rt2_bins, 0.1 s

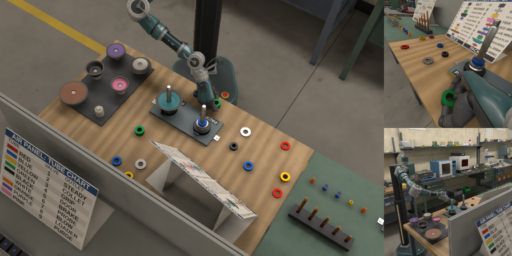R 610 -53 860, 10 48 -87, 99 -17 2, 22, tips 16 20 107, 17 70 107, 6 44 70, -10 40 63, -21 40 57. Base. Camera 1716 -339 2506, -52 8 -85, 10 99 4

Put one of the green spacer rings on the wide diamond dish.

0 128 128 138 128 128 128 238 128 128 128 128 128 128 128 128 127 128 128 127 128 128 128 128 128 128
